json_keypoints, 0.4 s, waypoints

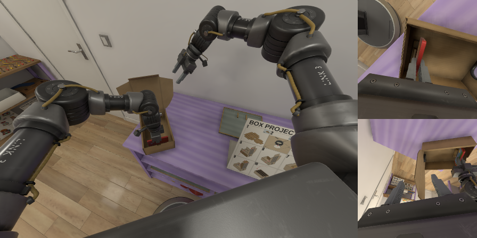R 700 -160 337, 20 51 -84, -97 -2 -24, 70. L 495 10 77, 1 0 -100, 100 2 1, 8. Base. Head -15 50. Camera 125 -19 680, 62 -17 -77, -26 -97 0
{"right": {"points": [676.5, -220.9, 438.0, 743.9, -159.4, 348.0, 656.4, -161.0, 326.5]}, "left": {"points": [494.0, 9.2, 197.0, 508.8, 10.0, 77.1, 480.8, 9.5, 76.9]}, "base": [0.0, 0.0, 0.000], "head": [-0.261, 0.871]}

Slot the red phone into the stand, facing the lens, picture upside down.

{"right": {"points": [676.2, -221.5, 438.1, 743.6, -160.0, 348.1, 656.1, -161.5, 326.7]}, "left": {"points": [493.5, 8.3, 190.1, 504.4, 9.0, 70.2, 484.4, 8.7, 70.1]}, "base": [0.2, 0.0, 0.000]}
